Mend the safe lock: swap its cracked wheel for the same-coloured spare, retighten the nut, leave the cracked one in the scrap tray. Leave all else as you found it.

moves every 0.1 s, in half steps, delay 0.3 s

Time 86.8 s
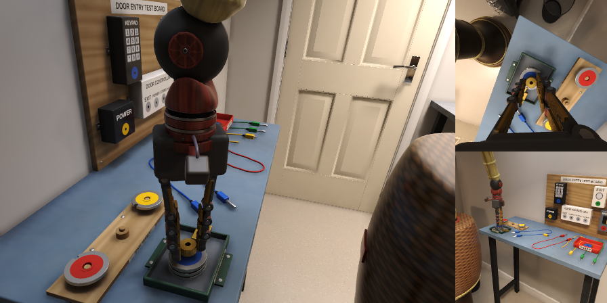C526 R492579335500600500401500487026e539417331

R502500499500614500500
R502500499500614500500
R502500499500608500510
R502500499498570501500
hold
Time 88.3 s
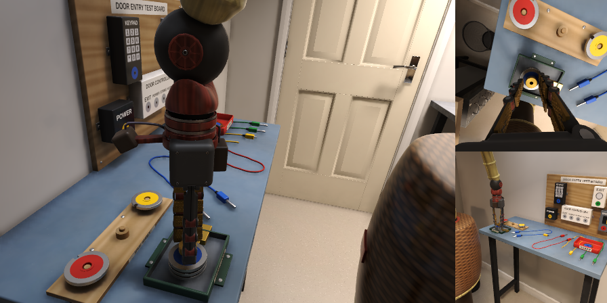C526 R492580335500600500483500599036e539417331

R503498501500388500500
R503496501500386500500
R503496501498386501500
R503496501498386501500
R503496501500388500500
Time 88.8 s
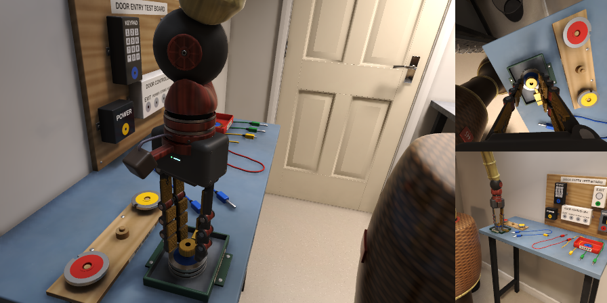C526 R492580335500600500411500546036e539417331

R503496501501388502500
R503498501501386502500
R504498503500386500500
R503496501500388500500
R501496502500388500500
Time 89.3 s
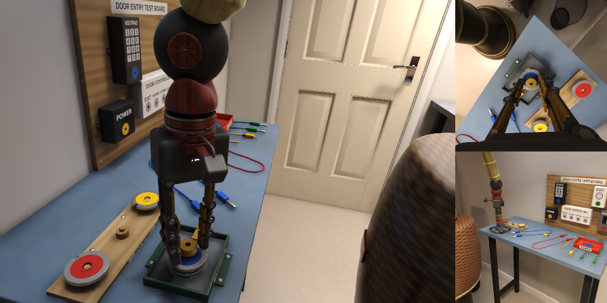C526 R492580335500600500416500446036e539417331

R503496501500386500500
R503498501500386500500
R503496501501386502500
R503496501501388502500
R503496501500388500500
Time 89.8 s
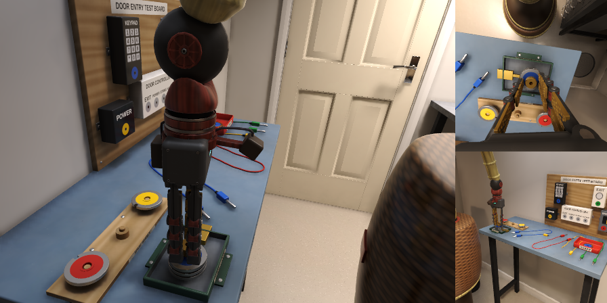C526 R492580335500600500504500400036e539417331

R503498501500386500500
R501498502501386502500
R503496501501388502500
R503496501500388500500
R503496501500386500500
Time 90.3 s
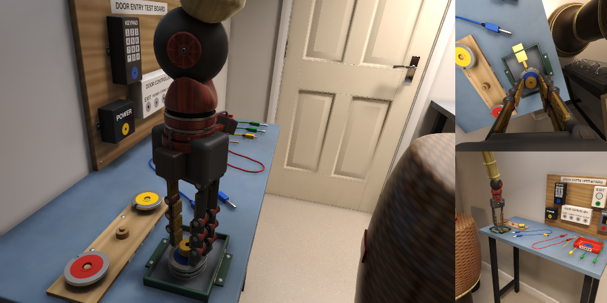C526 R492579335500600500588500453036e539417331

R503496501500386500500
R503496501501388502464
R503498501501388502500
R504498503500394500500
R503496501500432500500
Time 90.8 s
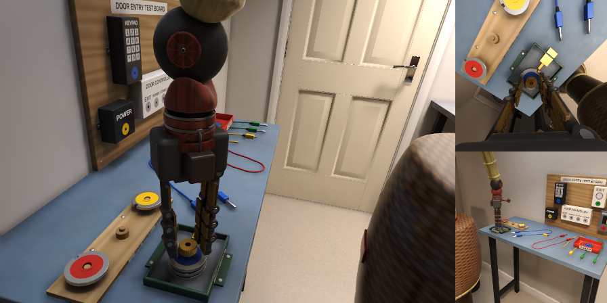C526 R491579335500600500585500553036e540417331

hold
hold
R503496501500500500500
hold
hold
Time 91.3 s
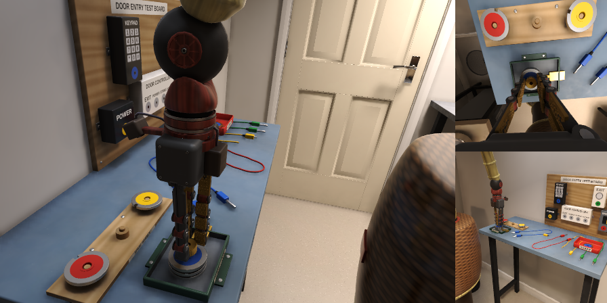C526 R491579335500600500529500596027e540417331

R503498501500546500500
R503498501500594500500
R503498501500612500500
R503498501500612500500
R503498501500614500500
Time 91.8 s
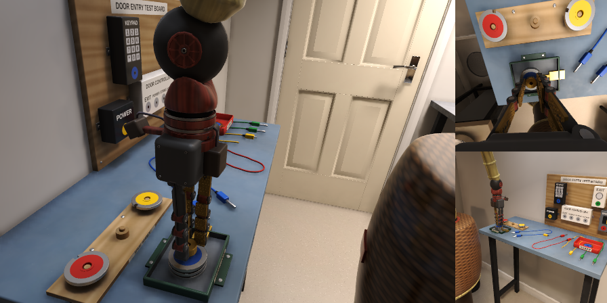C526 R491579335500600500541500591026e540417331

R503498501500614500500
R503498501498614501500
R503498501498612501500
R503498501500612500500
R503498501500614500500
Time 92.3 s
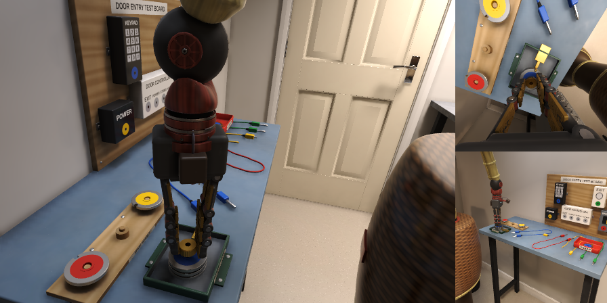C526 R491579335500600500599500511026e540417331

R503498501498614501500
R503498501498614501500
R503498501498614501500
R503498501498614501500
R503498501498612501500
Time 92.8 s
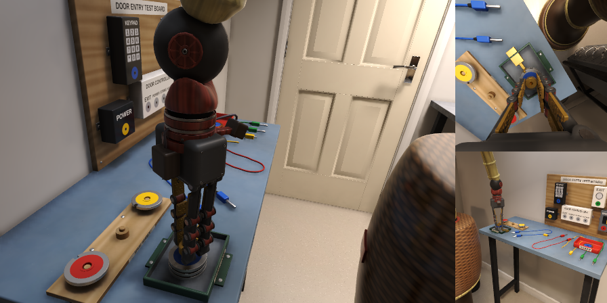C526 R492579335500600500560500420026e540417331

R503498501498612501500
R503498501498614501500
R503498501498614501500
R503498501498614501500
R503498501498614501500
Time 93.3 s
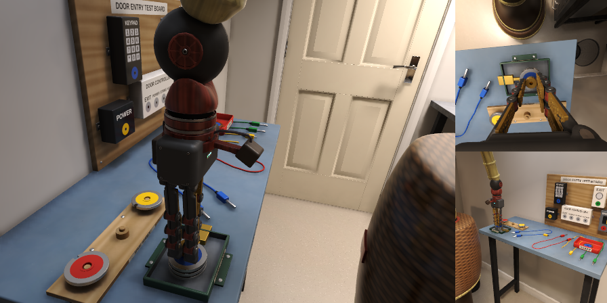C526 R492580335500600500461500408026e540417331

R503498501498614501500
R503498501500612500500
R503498501500612500500
R503498501501614502500
R503498501500614500500
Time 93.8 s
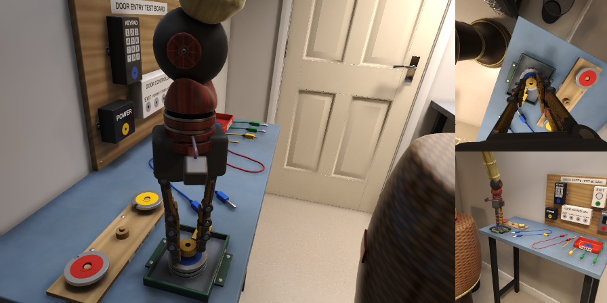C526 R492580335500600500401500488026e539417331

R503498501500612500500
R504498503500612500500
R504498503500606500510
R504498503500568500500
hold
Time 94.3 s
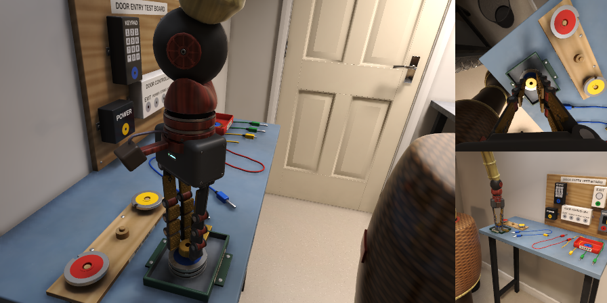C526 R491580335500600500439500579026e539417331

R503496501500504500500
hold
hold
R503498501500492500500
R503498501500452500500
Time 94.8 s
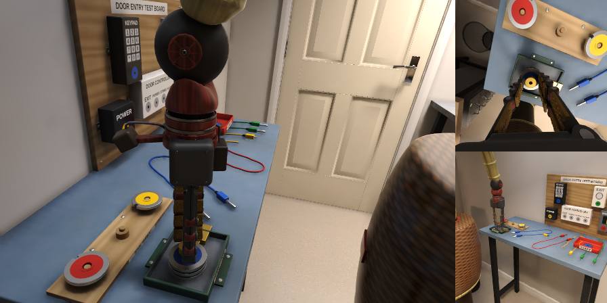C526 R492580335500600500486500599036e539417331

R503496501501412502500
R503496501501392502500
R503496501500388500500
R503498501500386500500
R501498502500386500500
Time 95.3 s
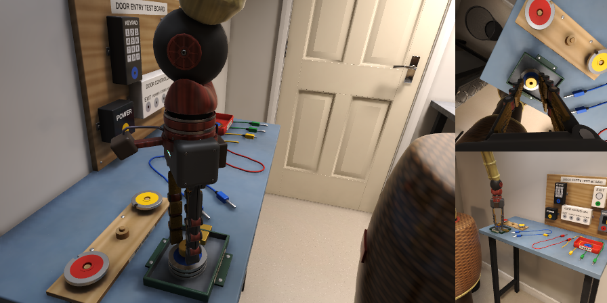C526 R491580335500600500454500589036e539417331

R503496501500386500500
R503496501500388500500
R503496501500388500500
R503498501500386500500
R503496501500386500500
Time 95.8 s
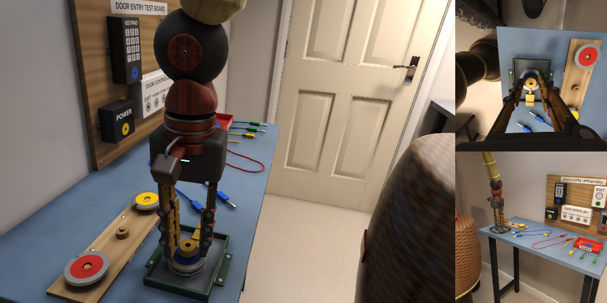C526 R491580335500600500400500505036e539417331

R504496503500388500500
R504496503500388500500
R503498501500386500500
R503498501501386502500
R503498501501388502500
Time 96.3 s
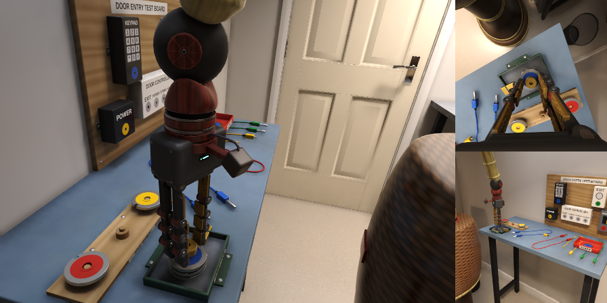C526 R492580335500600500445500417036e539417331

R503496501500388500500
R501496502500386500500
R501496502500386500500
R503498501500386500500
R503496501501388502500
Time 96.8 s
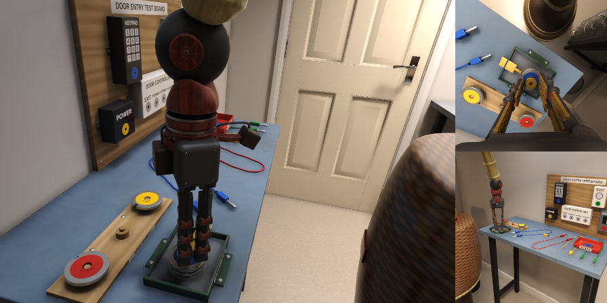C526 R492580335500600500544500410036e540417331

R504496500501388502500
R504496500500386500500
R503498501500386500500
R501498502500388500500
R503496501500388500464
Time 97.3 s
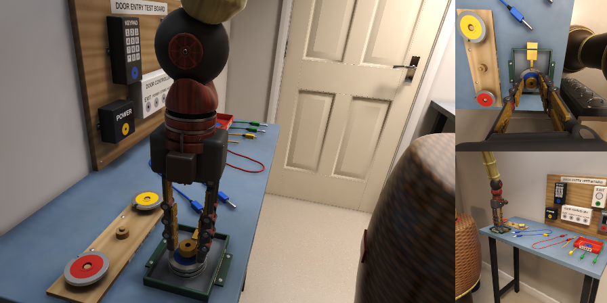C526 R492580335500600500600500493036e540417331

R503496501501386502500
R503496501501394502500
R503496501500434500500
R502496499500476500500
hold
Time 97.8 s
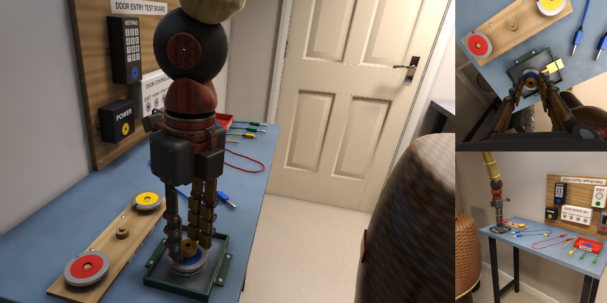C526 R491580335500600500556500583036e540417331

R503498501
hold
hold
R503498501500546500500
R503498501500592500500
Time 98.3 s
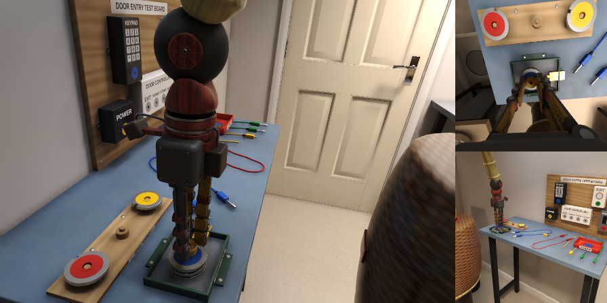C526 R491580335500600500530500596026e540417331

R503498501500612500500
R503498501498612501500
R503498501498612501500
R503498501500614500500
R503498501500614500500
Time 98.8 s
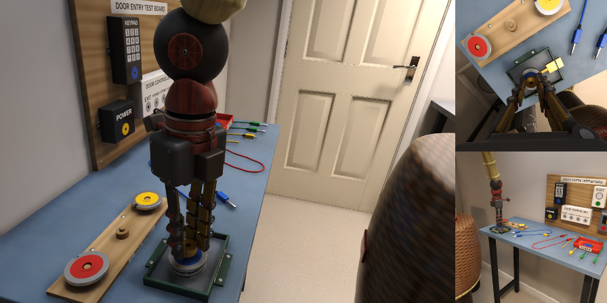C526 R491580335500600500574500567026e540417331

R503498501498614501500
R503498501498614501500
R503498501498612501500
R503498501500612500500
R503498501500614500500
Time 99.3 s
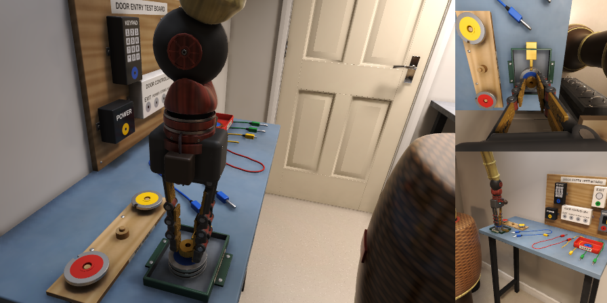C526 R491580335500600500595500470026e540417331

R503498501498614501500
R503498501498614501500
R503498501500614500500
R503498501500612500500
R503498501498612501500
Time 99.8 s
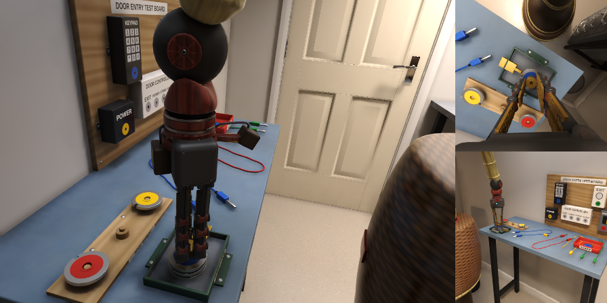C526 R491580335500600500522500402026e540417331

R503498501498614501500
R503498501500614500500
R503498501500614500500
R503498501498614501500
R503498501498612501500
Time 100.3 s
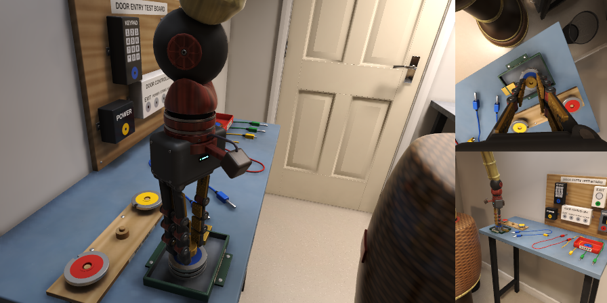C526 R491580335500600500427500432026e539417331

R503498501500612500500
R503498501500614500500
R503498501500614500500
R503498501500612500500
R503498501500612500500
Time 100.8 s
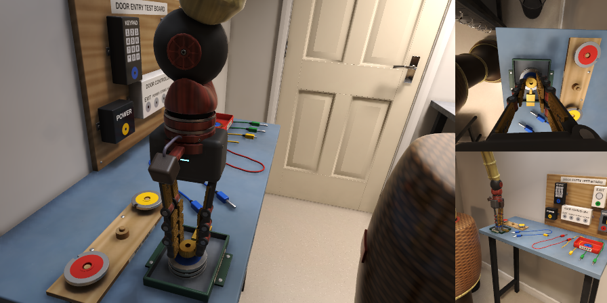C526 R492580335500600500404500529026e539417331

R503498501500606500510
R503498501500568500500
R503498501500526500500
hold
hold
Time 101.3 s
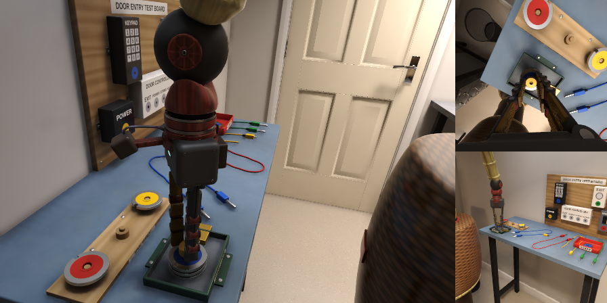C526 R492580335500600500474500597026e539417331

hold
R503496501500492500500
R503496501500454500500
R501496502500412500500
R501496502500390500500
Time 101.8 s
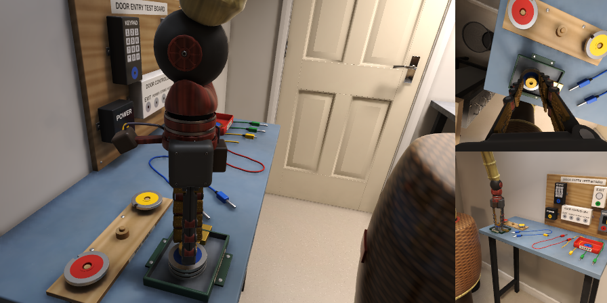C526 R492580335500600500486500599036e539417331

R503496501500386500500
R504498500500388500500
R503498501498388501500
R503496501498386501500
R501496502501386502500
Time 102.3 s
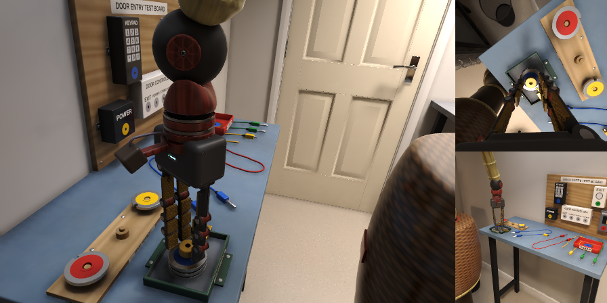C526 R491580335500600500422500563036e539417331

R503496501501386502500
R503498501500388500500
R503498501500388500500
R503498501500386500500
R503496501500386500500
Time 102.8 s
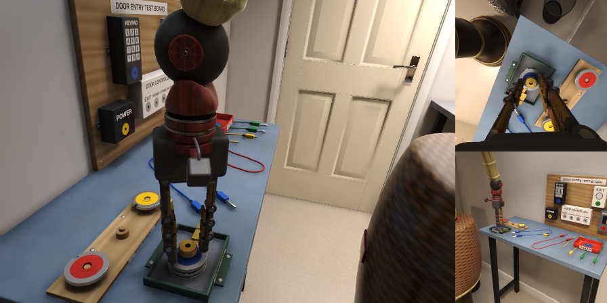C526 R491580335500600500407500464036e539417331

R503496501500388500500
R504496503501388502500
R504496503501386502500
R503496501500386500500
R500496500500388500500
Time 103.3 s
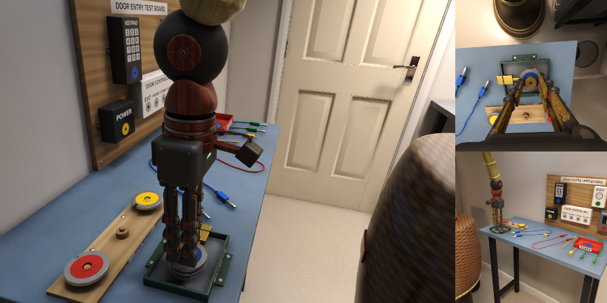C526 R491580335500600500483500401036e539417331

R501498502501388502500
R503498501501386502500
R504496500500386500500
R503496501500388500500
R503496501501388502500
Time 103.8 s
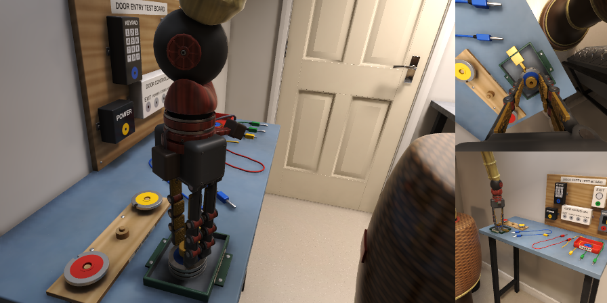C526 R491580335500600500577500436036e540418331

R503498501501386502500
R503496501500386500500
R503496501500388500464
R501496502501388502500
R503498501501394502500
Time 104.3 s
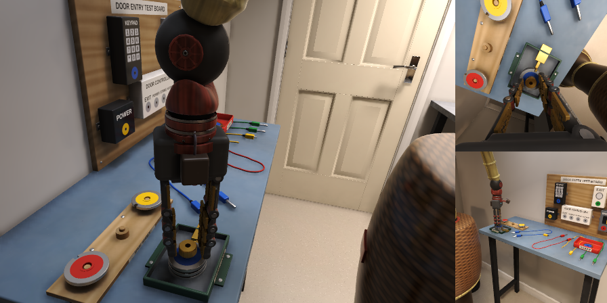C526 R492580335500600500594500534036e540418331

R503498501500432500500
R503496501
R503496501500496500500
hold
hold
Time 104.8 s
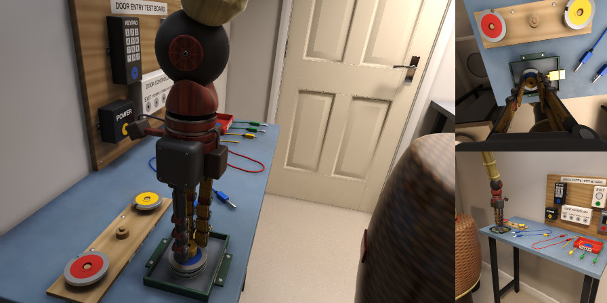C526 R492580335500600500531500595027e540418331

hold
R503496501500548500500
R503496501500594500500
R503496501500612500500
R503496501500612500500
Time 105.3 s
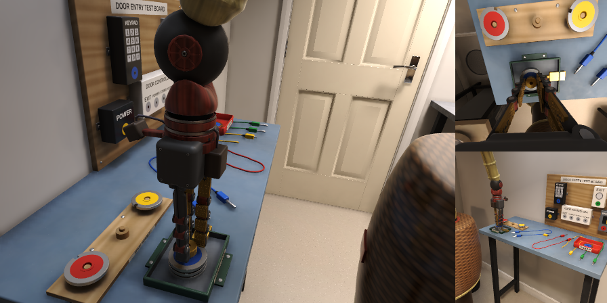C526 R492580335500600500529500596026e540418331

R503496501500614500500
R503496501500614500500
R504496503500612500500
R504496503498612501500
R503496501498614501500
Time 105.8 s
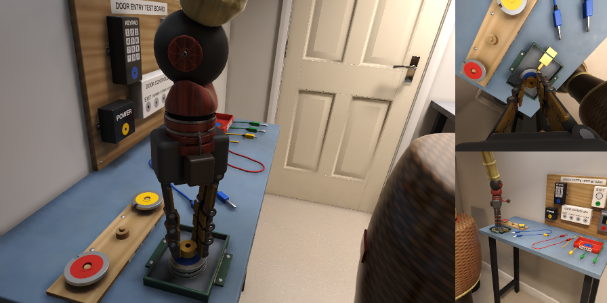C526 R491580335500600500595500531026e540418331

R503496501500614500500
R503496501500614500500
R503496501500614500500
R503496501498614501500
R503496501498612501500
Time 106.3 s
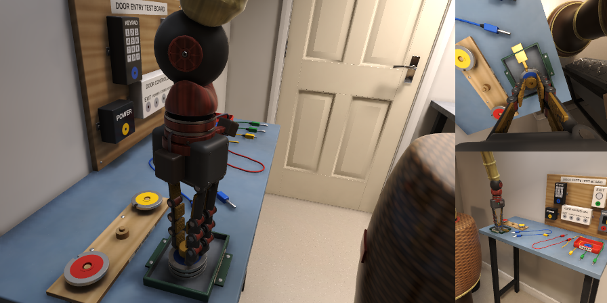C526 R491580335500600500575500434026e540418331

R503496501500612500500
R503496501500614500500
R503496501498614501500
R503496501498614501500
R503496501498614501500
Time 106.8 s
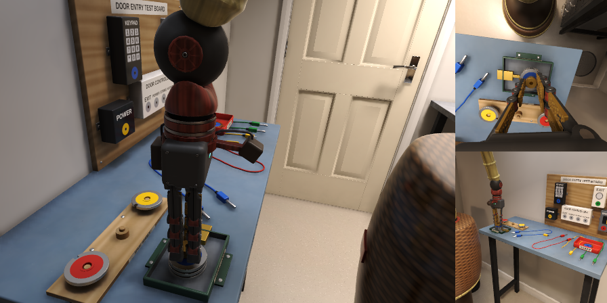C526 R491580335500600501481501402026e539418331

R503496501498614501500
R503496501498612501500
R503496501498612501500
R503496501500614500500
R503496501500614500500
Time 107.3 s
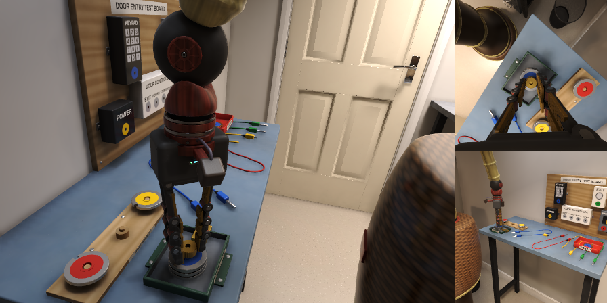C526 R492580335500600500405500467026e539418331

R503496501501614502500
R503496501500612500500
R503496501500612500500
R503496501500606500510
R503496501500568500500
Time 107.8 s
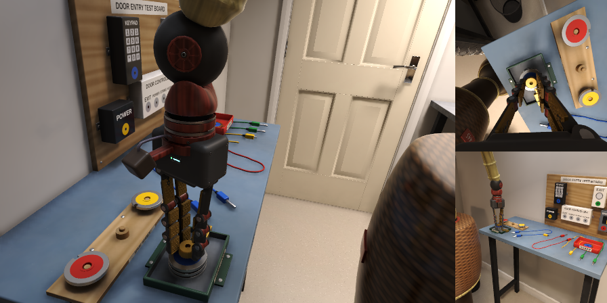C526 R492580335500600500424500565026e539418331

hold
hold
R503498501500500500500
hold
R503496501500492500500
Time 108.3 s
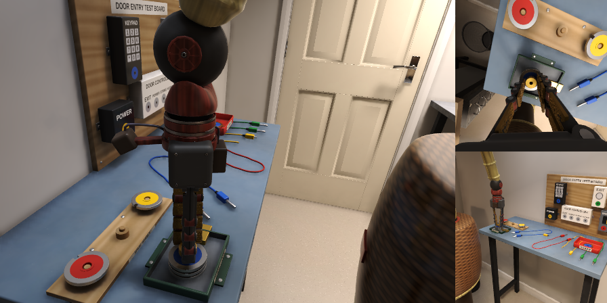C526 R492580335500600500486500599032e539418331

R503496501500454500500
R503496501500412500500
R503498501500390500500
R503496501498388501500
R503496501498388501500
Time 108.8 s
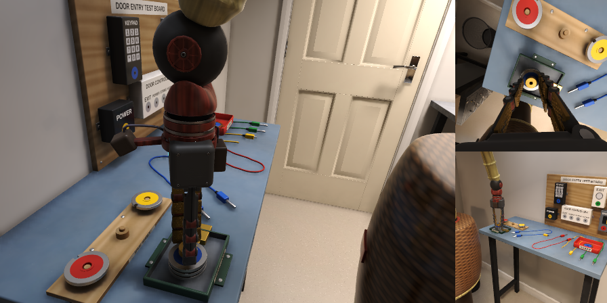C526 R492580335500600500472500596036e539418331

R503496501501386502500
R503498501501386502500
R503498501500388500500
R502496504500388500500
R501496502500386500500
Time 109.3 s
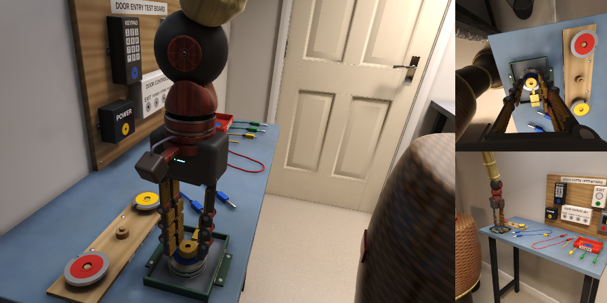C526 R492580335500600500403500526036e539418331

R503496501500386500500
R503498501500388500464
R503496501500388500500
R503496501501394502500
R503496501501432502500
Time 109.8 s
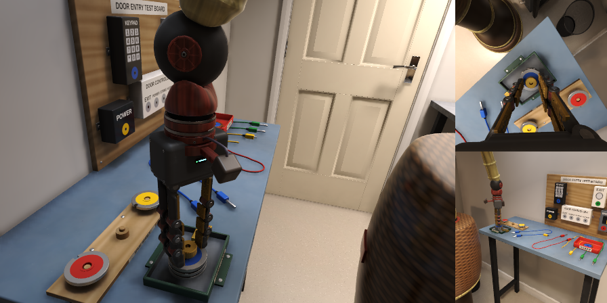C526 R491580335500600500429500430036e539418331

hold
hold
R503498501500500500500
hold
hold
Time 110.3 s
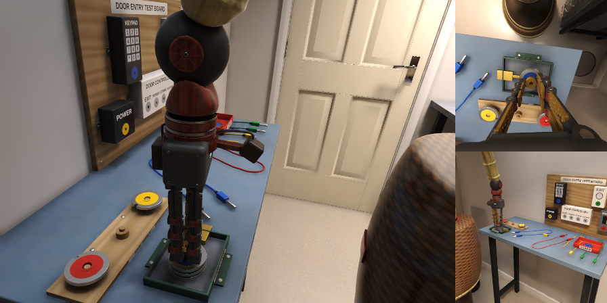C526 R492580335500600500492500400027e540418331

R503498501500546500500
R503498501500594500500
R503498501500612500500
R503498501498612501500
R503498501498612501500
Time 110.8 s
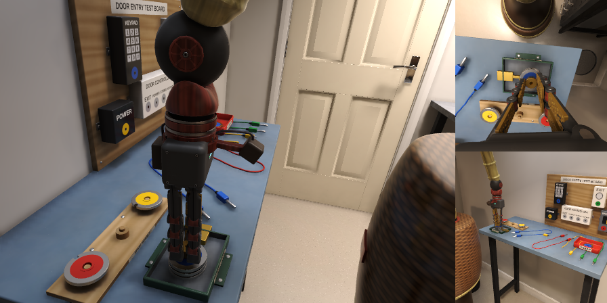C526 R492580335500600500480500402026e540418331

R503498501500614500500
R501498502498614501500
R501496502498614501500
R501496502500614500500
R503498501500612500500
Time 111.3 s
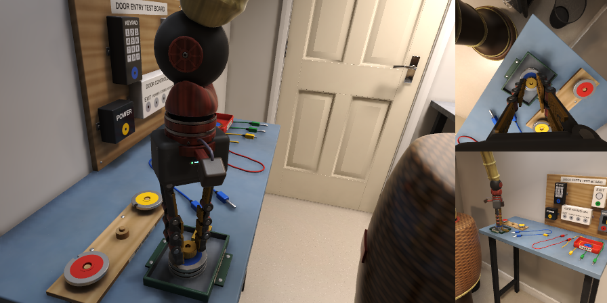C526 R492580335500600500405500467026e539418331

R503496501500614500500
R503496501500616500500
R503498501500616500500
R503498501500608500500
R503496501500568500500
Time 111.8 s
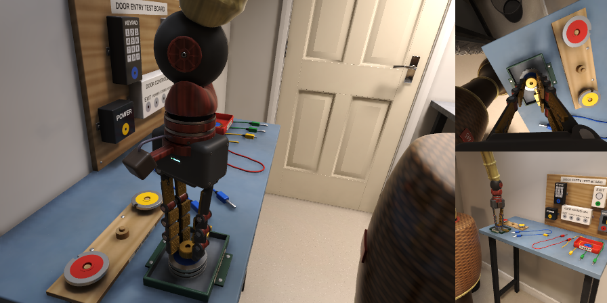C526 R491580335500600500424500564027e539418331

R503496501500526500500
hold
hold
R504496503500502500514
hold
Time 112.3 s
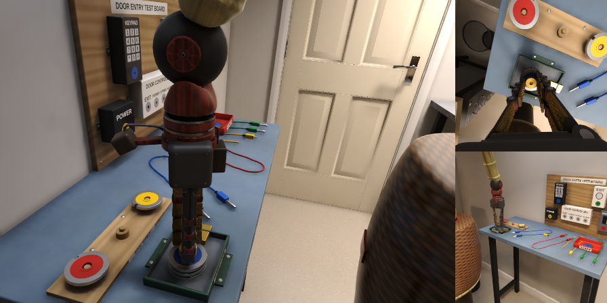C526 R491580335500600500485500599026e539418331

hold
hold
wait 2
R502498499
hold
R503494501
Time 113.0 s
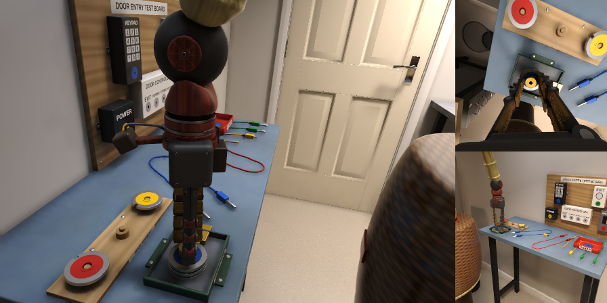C526 R492580335500600500486500599039e539418331

R503482501
R503466501501500502540
R503442501501500502540
R503424501500500500540
R503420501499500498540
